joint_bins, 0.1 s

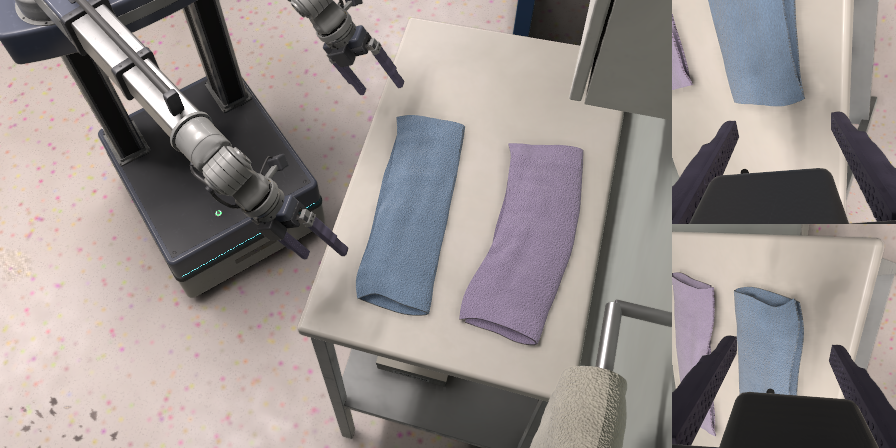R joints -9 136 140 20 -62 52, 817 17 934, 41 36 -84, -63 -55 -55, 80. L joints 7 11 13 -18 -66 -52, 557 300 924, 36 32 -87, -65 -58 -49, 80. Torso joints 643. Camera 1419 -190 2105, -47 19 -86, 51 86 -9

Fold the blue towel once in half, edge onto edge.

done
